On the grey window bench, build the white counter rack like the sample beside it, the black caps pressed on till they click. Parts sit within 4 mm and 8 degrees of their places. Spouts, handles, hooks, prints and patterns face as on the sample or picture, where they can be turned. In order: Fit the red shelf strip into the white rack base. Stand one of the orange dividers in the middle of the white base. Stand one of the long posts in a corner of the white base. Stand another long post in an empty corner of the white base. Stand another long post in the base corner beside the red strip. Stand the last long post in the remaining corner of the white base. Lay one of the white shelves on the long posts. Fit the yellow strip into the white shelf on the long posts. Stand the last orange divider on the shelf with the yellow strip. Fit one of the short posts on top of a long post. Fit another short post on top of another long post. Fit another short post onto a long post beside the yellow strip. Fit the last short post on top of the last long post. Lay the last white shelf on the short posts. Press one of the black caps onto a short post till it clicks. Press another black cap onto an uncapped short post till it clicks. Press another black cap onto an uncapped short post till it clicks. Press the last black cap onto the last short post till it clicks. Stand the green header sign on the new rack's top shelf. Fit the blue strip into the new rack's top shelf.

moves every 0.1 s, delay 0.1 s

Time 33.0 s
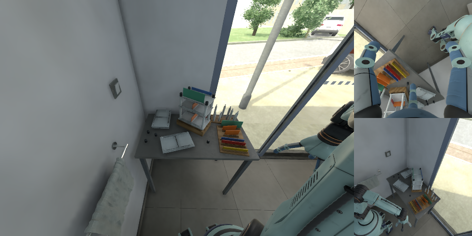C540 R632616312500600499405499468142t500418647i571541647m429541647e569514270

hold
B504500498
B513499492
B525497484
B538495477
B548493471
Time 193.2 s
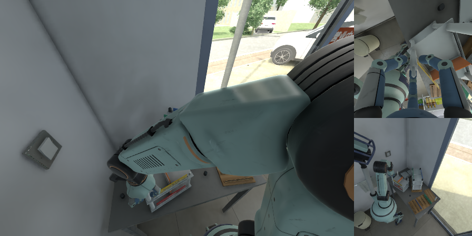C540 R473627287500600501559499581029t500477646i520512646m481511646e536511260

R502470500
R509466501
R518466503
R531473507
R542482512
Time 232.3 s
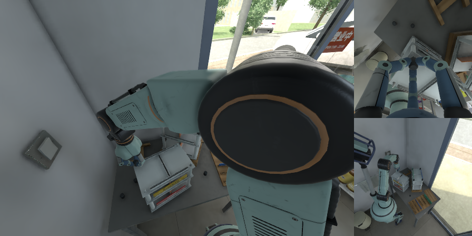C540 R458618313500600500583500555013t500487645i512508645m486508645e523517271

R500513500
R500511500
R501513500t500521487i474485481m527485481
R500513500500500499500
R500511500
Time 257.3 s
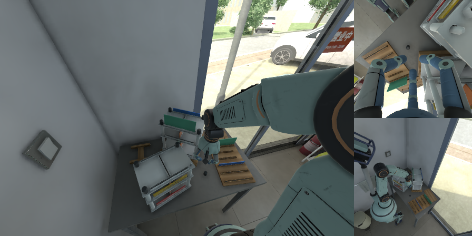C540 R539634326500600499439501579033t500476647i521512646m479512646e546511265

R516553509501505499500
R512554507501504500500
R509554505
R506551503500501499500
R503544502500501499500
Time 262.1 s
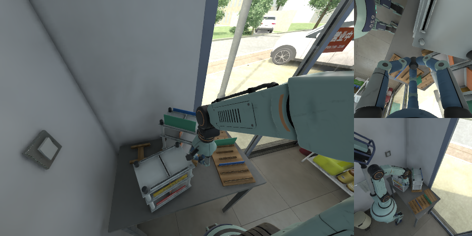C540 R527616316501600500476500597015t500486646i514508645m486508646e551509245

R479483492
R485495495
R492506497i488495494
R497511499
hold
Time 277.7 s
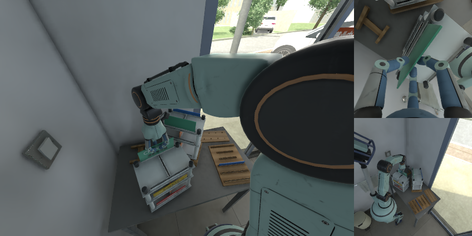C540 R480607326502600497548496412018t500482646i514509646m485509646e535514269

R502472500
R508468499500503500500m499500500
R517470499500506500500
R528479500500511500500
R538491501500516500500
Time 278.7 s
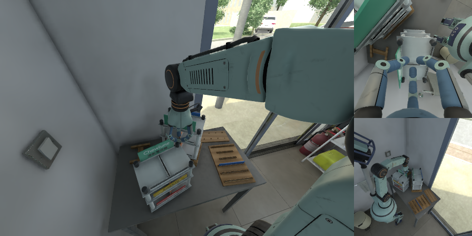C540 R510595328500600497491497400019t500482646i515508646m484509646e548509255

R538516507501536499500
R538517507501537499500
R537518507500537499500
R536518508500536499500
R536519508500536499500
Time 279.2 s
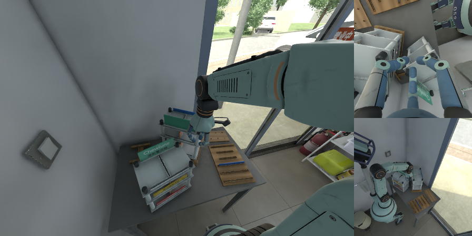C540 R531604331498600498429497430019t500482646i515508646m484509646e548509254

R536519508500536498500
R536520508500537498500
R535521508500537499500
R534522508501537499500
R534523508500537499500
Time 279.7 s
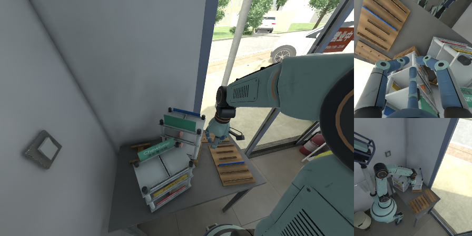C540 R550615336498600499400498493019t500482646i515508646m484509646e548511262

R534523508500536499500
R533524508500536499500
R532525507500537499500
R532527507500537499500
R531528507500537499500
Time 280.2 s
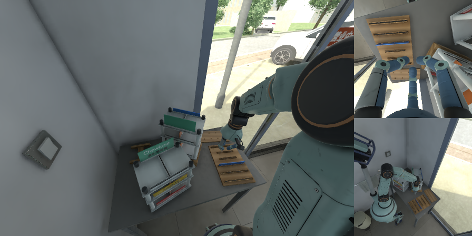C540 R568629340499600500419499559019t500482646i515508646m484509646e553514275

R530531506500536499500
R530535506500535499500
R528540506500531499500
R526544505500527499500
R521544504500520499500
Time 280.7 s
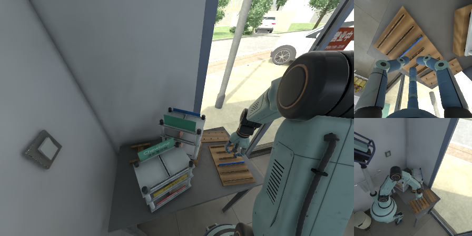C540 R584648343499600499470501596019t500482646i515508646m484509646e562523293

R515543503500513499500
R509537502501508500500
R504525501
R501513500
R499505499500500499500
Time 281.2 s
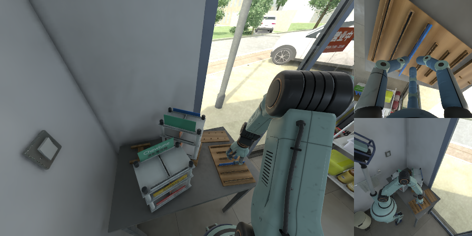C540 R590667345499600499489500599019t500482646i515508646m484509646e568532303

hold
R500500500
hold
R500502500
R500505500
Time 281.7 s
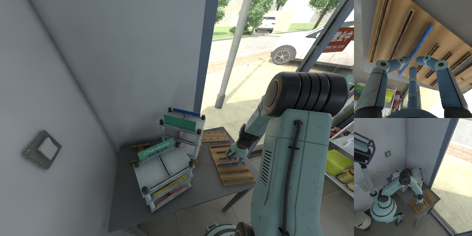C540 R590668345500600499489501599019t500482646i515508646m484509646e568533304

R500510500
R501515501
R500516500500499501500
R500512500
R500507500500500500500
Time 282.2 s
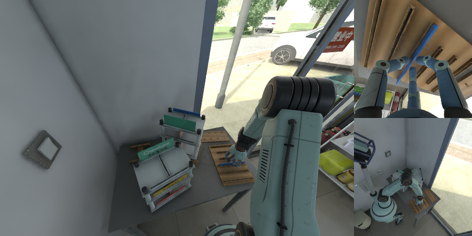C540 R590675345499600499488501599019t500482646i515508646m484509646e570537308

hold
hold
hold
Rt500505500i496498500m504498500
hold
Rt500505500i496498500
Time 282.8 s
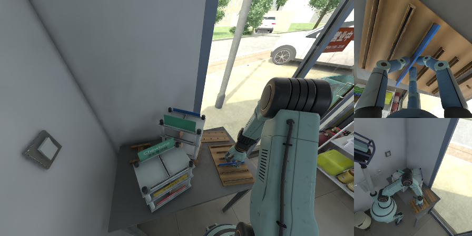C540 R590676345499600499488501599014t500486647i513507647m486508646e570537308

Rt500505500i496498500m504498500
Rt500505500i496498500m504498500
Rt500500499i496497500m504498500
Rt500499500i495496500m499500500
Ri495496499
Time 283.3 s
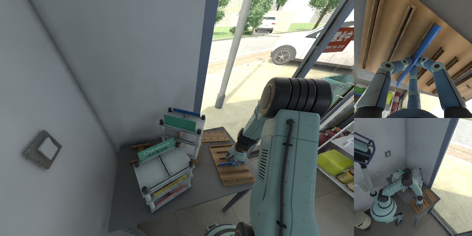C540 R590676345499600499488501599007t500487647i508506647m490506647e570537308

Rt500509496i490493493m510494494
Rt500526483i471483473m531482475
Rt500539468i461476449m542476452
Rt500541463i459475442m542476445
R500497500t500539465i460476444m541476447
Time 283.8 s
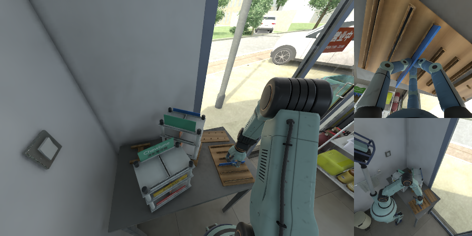C540 R590676345499600499488501599000t500491645i504504645m495504644e570537308

R500491500
R499482500500499500500
R498473499500498500500i460475444
R493464496500493500500
R486457493500487500500
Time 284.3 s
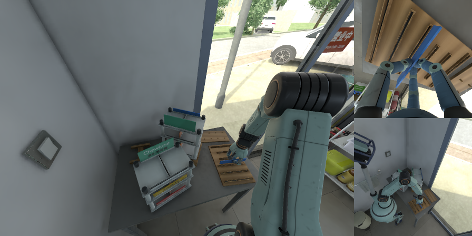C540 R589664344500600499483500599000t500491645i504504645m495504644e567530301

R479455490500479500500
R475457488500471500500
R474462487500466500500
R474468487500464500500
R474472488499463501500
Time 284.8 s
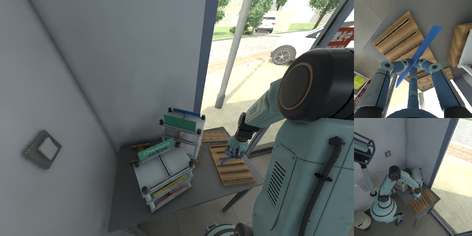C540 R576642337500600500434500575000t500491645i504504645m495504644e556517281

R474473488499462501500
R474475487500461501500
R473476486500462500500
R472477486499462500500
R472478487499462501500
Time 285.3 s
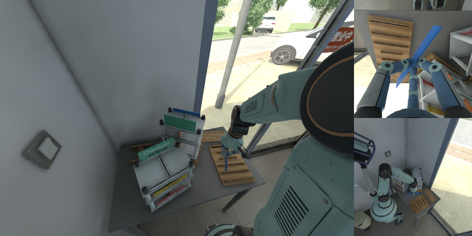C540 R561628330500600500401500513000t500491645i504504645m495504644e549511264

R472478487500462501500
R471479486500462501500
R470480485499462501500
R470481485499462501500
R470482485500462501500
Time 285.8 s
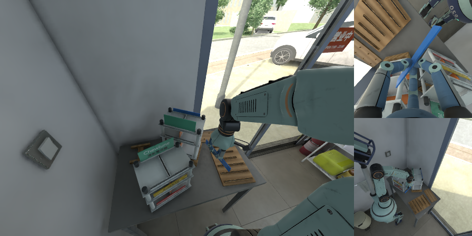C540 R545617322500600499417499444000t500491645i504504645m495504644e548509249

R469482485500462501500
R469483485499463500500
R468485485499463500500
R467487485499462501500
R466488484499462501500
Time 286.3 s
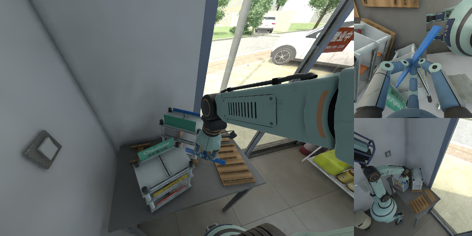C540 R528608314501600498475498403000t500491645i504504645m495504644e552509241

R464490482499463501500
R460493481499463501500
R457497480499466501500
R455503479499472501500
R459510480500480501500
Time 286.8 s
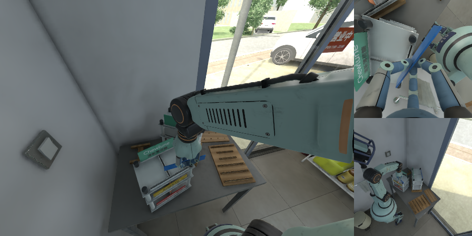C540 R506605303502600498539497408000t500491645i504504645m495504644e556509244

R467517485500488501500
R479521490499494501500
R490520496
R497513499
R499506500
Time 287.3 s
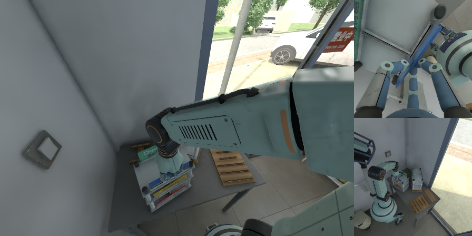C540 R497614298502600498550497413000t500491645i504504645m495504644e552509251

hold
R500500500
hold
R500501500
R501504500499499500500
R501505501
